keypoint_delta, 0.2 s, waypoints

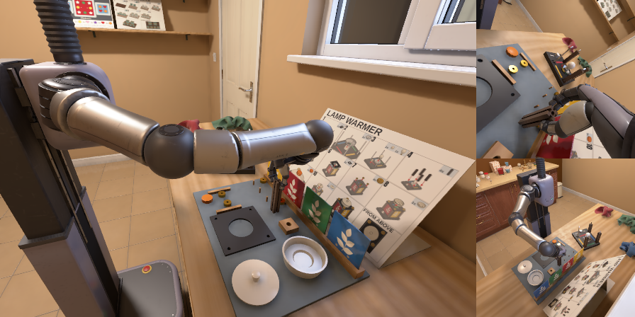R 122 346 515, 0 100 0, -37 0 93, 29, tips 13 18 105, 20 60 105, 6 60 105, -8 34 55. Base. Camera 458, 1 47 88, 100 -2 0

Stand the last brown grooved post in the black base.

R500500500496500510504500489t500507500i500495500m500495500r500500500 B500500500
